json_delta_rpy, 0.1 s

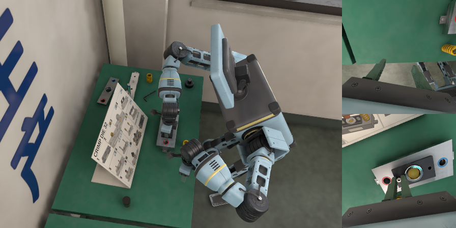R 463 17 906, 0 0 -100, -42 -91 0, 11. L 422 278 975, 0 1 -100, -55 -83 -1, 70. Base. Camera 679 842 2260, -16 -57 -81, -98 18 6

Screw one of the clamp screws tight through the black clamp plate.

{"right": {"position": {"x": 0.4, "y": -0.2, "z": 0.0}, "rotation": {"roll": -0.1, "pitch": 0.0, "yaw": -7.8}, "grip": 0.00}}
